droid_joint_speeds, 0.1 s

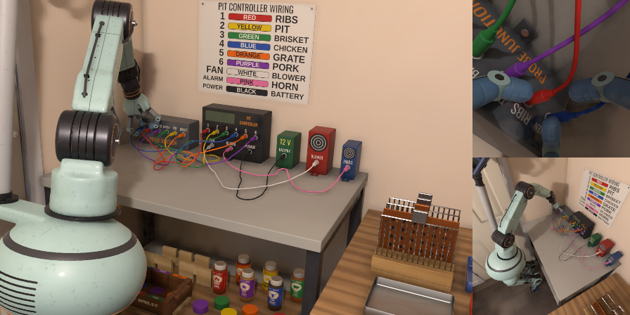R joints -30 36 82 -30 36 -61, 591 283 65, 42 -1 -91, -32 93 -16, 35, tips 0 -26 133, 22 13 133, -22 13 133. Torso joints 236. Base. Camera -884 -747 529, 87 39 -30, 42 -91 4

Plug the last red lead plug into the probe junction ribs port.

[0.10, -0.58, 0.71, -0.03, -0.16, -0.02, 0.69, 0.000, 0.000, 0.000, 0.000, 0.000, 0.000, 0.000, 0.000, 0.000, 0.000, 0.000, 0.000, 0.00]
